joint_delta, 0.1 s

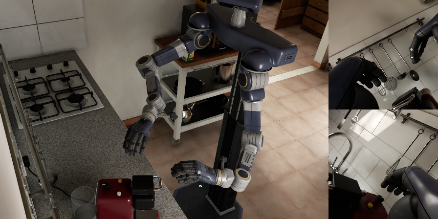R joints 2 65 -83 71 1 -31 69, 605 201 1228, 46 41 -79, 62 49 62, 70, tips 15 4 124, 21 89 125, 4 90 125, -13 90 121, -27 91 108. L joints 84 18 -45 82 113 -65 -90, 514 366 1213, 81 -38 -44, -40 19 -90, 51, tips 15 -14 124, 21 -80 125, 4 -80 125, -13 -84 121, -28 -81 109. Torso joints 830. Camera 1009 1077 2180, -40 -69 -61, -88 47 5

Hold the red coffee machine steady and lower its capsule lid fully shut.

R535506489568520462487501t500500500i500500500m500500500r500499500l500500500 L519507505540485492553499t500500500i500500500m500500500r500504500l500499500
